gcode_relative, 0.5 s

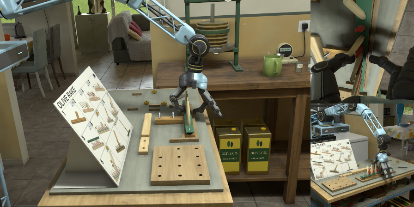R 882 62 53, -16 -1 -99, 99 1 -16, 34, tips 0 -30 158, 30 124 157, 0 27 160, -30 125 157. Base. Camera 835 -1228 565, -6 94 -34, 100 5 -5

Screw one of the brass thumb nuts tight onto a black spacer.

G91 G1 X0.1 Y-0.4 Z26.0
